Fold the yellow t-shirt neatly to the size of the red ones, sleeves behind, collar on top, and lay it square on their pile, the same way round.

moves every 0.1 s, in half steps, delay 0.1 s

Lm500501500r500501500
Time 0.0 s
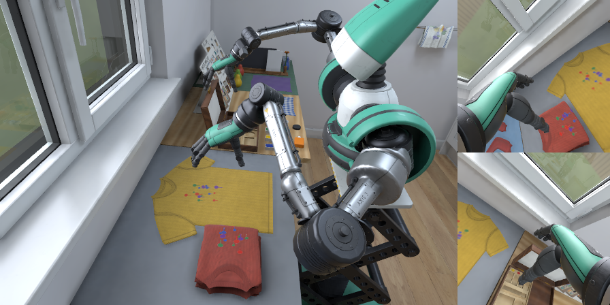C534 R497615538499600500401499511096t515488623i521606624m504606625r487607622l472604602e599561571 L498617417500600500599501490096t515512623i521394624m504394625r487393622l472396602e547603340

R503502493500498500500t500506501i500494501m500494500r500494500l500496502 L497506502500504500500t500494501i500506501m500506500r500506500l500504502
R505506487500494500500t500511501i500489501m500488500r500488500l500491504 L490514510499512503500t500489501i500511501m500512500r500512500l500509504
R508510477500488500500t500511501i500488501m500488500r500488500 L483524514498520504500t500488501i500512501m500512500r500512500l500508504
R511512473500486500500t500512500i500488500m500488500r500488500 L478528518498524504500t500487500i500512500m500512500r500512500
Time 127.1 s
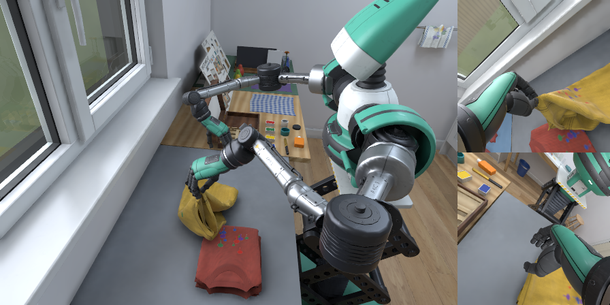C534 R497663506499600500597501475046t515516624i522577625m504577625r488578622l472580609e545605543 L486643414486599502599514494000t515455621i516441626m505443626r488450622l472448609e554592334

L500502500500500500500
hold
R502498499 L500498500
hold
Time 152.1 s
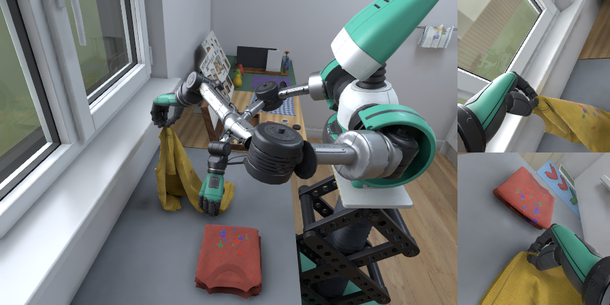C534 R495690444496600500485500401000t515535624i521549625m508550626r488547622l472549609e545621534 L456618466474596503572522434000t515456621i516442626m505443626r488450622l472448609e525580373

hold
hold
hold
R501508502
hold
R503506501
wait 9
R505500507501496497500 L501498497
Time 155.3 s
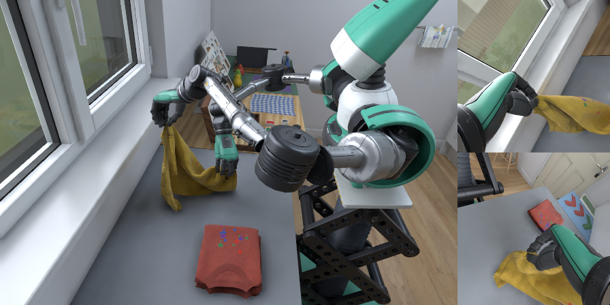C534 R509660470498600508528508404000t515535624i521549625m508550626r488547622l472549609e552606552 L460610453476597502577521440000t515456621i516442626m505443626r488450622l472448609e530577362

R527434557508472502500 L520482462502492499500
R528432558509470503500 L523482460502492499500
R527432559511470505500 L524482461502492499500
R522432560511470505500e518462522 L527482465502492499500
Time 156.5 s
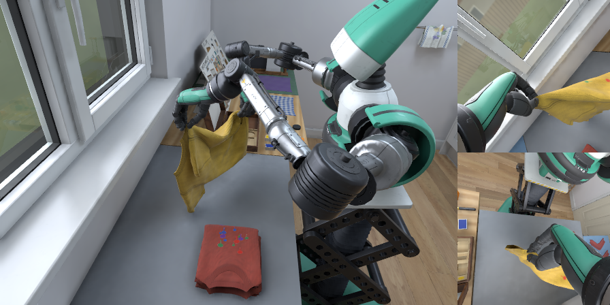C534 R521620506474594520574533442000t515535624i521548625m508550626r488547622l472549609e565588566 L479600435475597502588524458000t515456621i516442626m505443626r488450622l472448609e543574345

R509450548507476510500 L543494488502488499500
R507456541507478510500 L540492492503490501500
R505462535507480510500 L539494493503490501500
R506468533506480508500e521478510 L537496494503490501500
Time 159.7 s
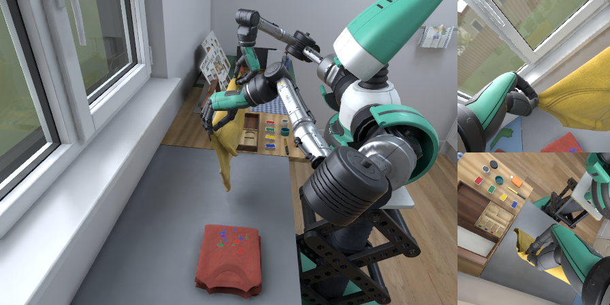C534 R497610530446584510582555484000t514536624i521548625m508550626r488547622l472549609e568580566 L479610437472596505594529481000t515456621i516442626m505443626r488450622l472448609e541577347

R385652524499500496500e437542461 L386654521503500508500e452564543
R428622516499500496500 L430624515e468556532
R460584508499498496500 L461586507502500510500e480542521
R473554507 L475554505
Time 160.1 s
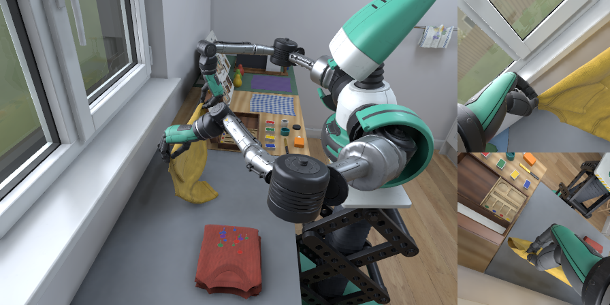C534 R479636534450586510585550484000t514536624i521548625m508550626r488547622l472549609e556587559 L460636440468595506593532482000t515456621i516442626m505443626r488450622l472448609e533587354

R485528503500500500500 L485528503
hold
R500500500500500500500 L500500500501500502500
R503498501
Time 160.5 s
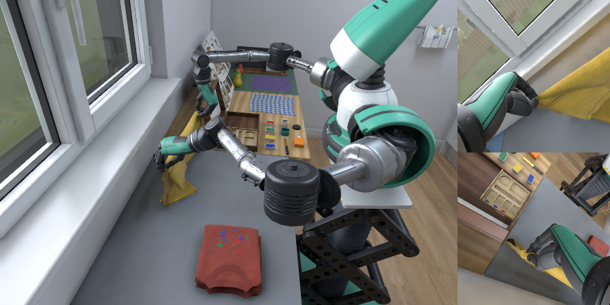C534 R477640534451586510585550483000t514536624i521548625m508550626r488547622l472549609e555589558 L458640441467594506592534482000t515456621i516442626m505443626r488450622l472448609e532589355

hold
hold
hold
hold
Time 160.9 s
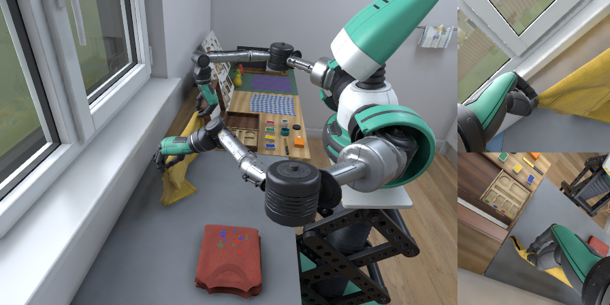C534 R477640534451587510585550484000t514536624i521548625m508550626r488547622l472549609e555589558 L458640440466594507592534482000t515456621i516442626m505443626r488450622l472448609e532589355

hold
hold
hold
hold
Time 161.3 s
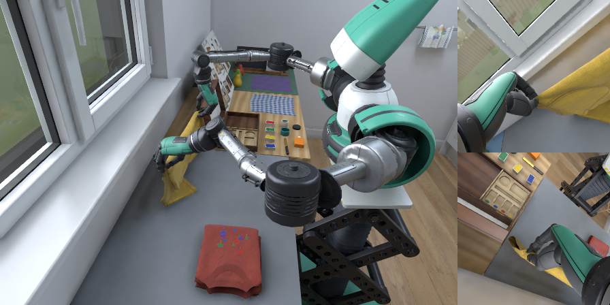C534 R477640534451587510585550484000t514536624i521548625m508550626r488547622l472549609e555589558 L458640440466594507592534482000t515456621i516442626m505443626r488450622l472448609e532589355

hold
hold
hold
hold
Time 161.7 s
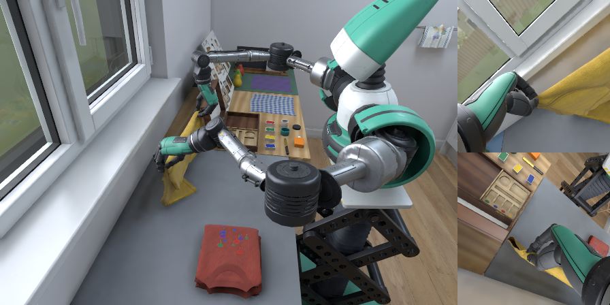C534 R477640534451587510585550484000t514536624i521548625m508550626r488547622l472549609e555589558 L458640440466594507592534482000t515456621i516442626m505443626r488450622l472448609e532589355

hold
hold
hold
hold
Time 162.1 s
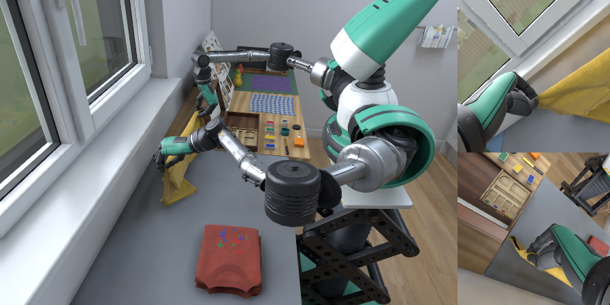C534 R477640534451587510585550484000t514536624i521548625m508550626r488547622l472549609e555589558 L458640440466594507592534482000t515456621i516442626m505443626r488450622l472448609e532589355

hold
hold
hold
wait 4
R494494502499500503500 L496500501499500503500
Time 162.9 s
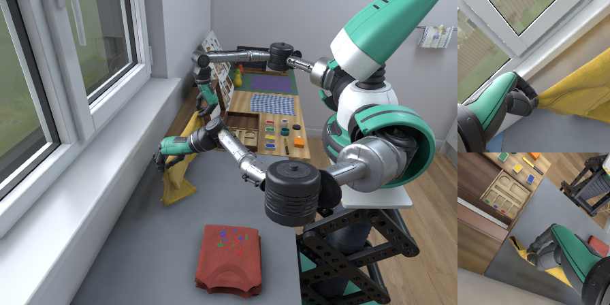C534 R477640534451587510585550484000t514536624i521548625m508550626r488547622l472549609e555589558 L458640440466594507592534482000t515456621i516442626m505443626r488450622l472448609e532589355

R487488502502498506500 L491500501502498506500
R480484502501498509500 L487500502501498509500
R475484503502498510500 L484500501502498510500
R473484504501498512500 L482500503502498510500
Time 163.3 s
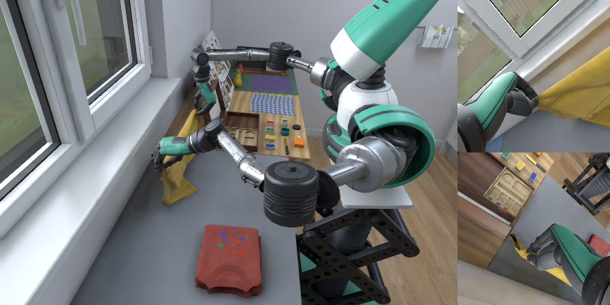C534 R473637535446584510582555485000t514536624i521548625m508550626r488547622l472549609e554588557 L456640441461592507590539483000t515456621i516442626m505443626r488450622l472448609e532591356

R471484503502496513500 L481500501504496512500
R469488504502496513500 L480500502502496513500
R466492504502498513500 L478502503502496513500
R466498504502498513500 L475502503502498513500
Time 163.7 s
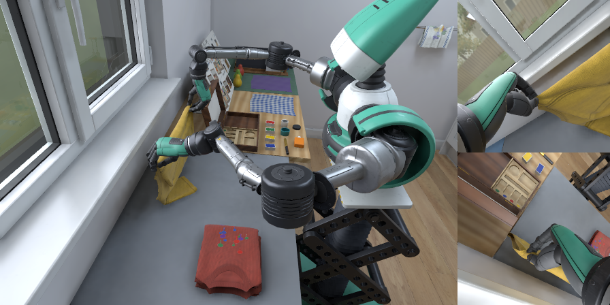C534 R465634536438578510577563487000t514536624i521548625m508550626r488547622l472549609e553587556 L450640442453588508587548486000t515455621i516442626m505443626r488450622l472448609e531593358

R465500502502496513500 L475504503502496513500
R466500504504496512500 L474506501502496513500
R466500504501498512500 L478508503501496512500e493508515
R468502503501498512500 L478508503502498510500e493506515
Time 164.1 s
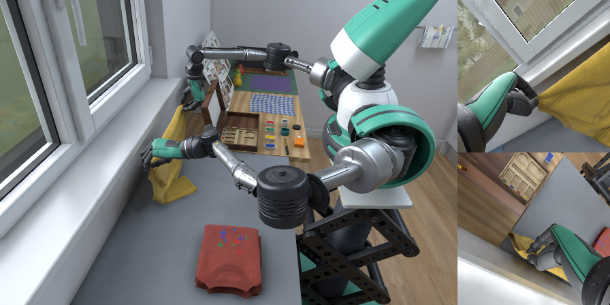C534 R459634537432573510572568490000t514536624i521548625m508550626r488547622l472549609e551588554 L445641442446584507583555489000t515455621i516442626m505443626r488450622l472448609e529596360

R471504503502496510500 L480508502501498509500
R476506504501498509500 L482510503501498509500
R480504502500498507500 L484506501500498507500
R488500501
